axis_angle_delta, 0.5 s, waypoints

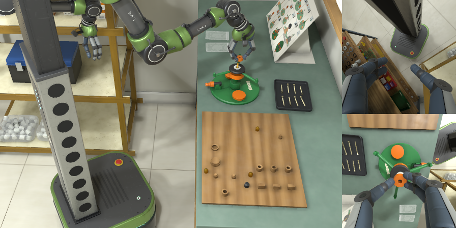R 629 -212 1041, 0 0 -100, -92 40 0, 18, tips 0 -18 145, 12 17 146, -12 17 146. L 116 189 961, -9 -39 -92, -24 90 -36, 49, tips 0 34 146, 12 -32 146, -12 -33 147. Base. Camera -291 -1390 2118, 33 64 -69, 89 -46 -1

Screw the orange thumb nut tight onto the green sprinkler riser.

right position: 0.9 1.8 -1.9; rotation: 0.00 0.01 1.00 7.5; gripper: 0.3; thumb: 0.0 1.0 -0.3; index: 0.0 -0.8 -0.2; middle: 0.0 -0.7 -0.2
left position: 0.0 0.0 0.0; gripper: 5.0; thumb: 0.0 0.0 0.0; index: 0.0 0.0 0.0; middle: 0.0 -0.1 0.0
base: 0.0 0.0 0.0
